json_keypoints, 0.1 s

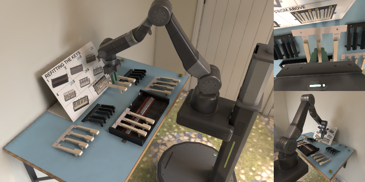R 574 96 110, -15 1 -99, -6 -100 0, 12. Base. Camera -75 1109 1004, 35 -70 -63, -89 -45 1
{"arm": {"points": [592.6, 95.1, 229.0, 575.4, 111.8, 110.4, 573.5, 80.2, 110.4]}, "base": [0.0, 0.0, 0.000]}

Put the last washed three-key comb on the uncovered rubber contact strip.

{"arm": {"points": [589.2, 95.5, 229.2, 571.6, 106.4, 110.6, 570.4, 86.4, 110.6]}, "base": [0.1, 0.0, 0.000]}
